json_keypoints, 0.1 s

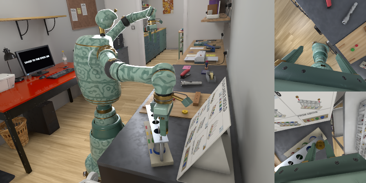R 203 -812 164, -2 0 -100, -56 -83 1, 28. L 474 110 368, 0 0 -100, 0 -100 0, 110. Base. Camera -3 -1360 569, 19 90 -38, 97 -24 -8
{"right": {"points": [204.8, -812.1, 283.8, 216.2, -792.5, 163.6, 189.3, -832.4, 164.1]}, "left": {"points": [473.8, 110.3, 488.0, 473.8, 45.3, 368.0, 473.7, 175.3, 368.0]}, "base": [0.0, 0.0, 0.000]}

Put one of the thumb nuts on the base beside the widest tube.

{"right": {"points": [200.2, -809.6, 281.3, 203.7, -801.6, 161.2, 192.5, -818.2, 161.4]}, "left": {"points": [473.9, 110.6, 487.9, 474.0, 45.6, 367.9, 473.9, 175.6, 367.9]}}
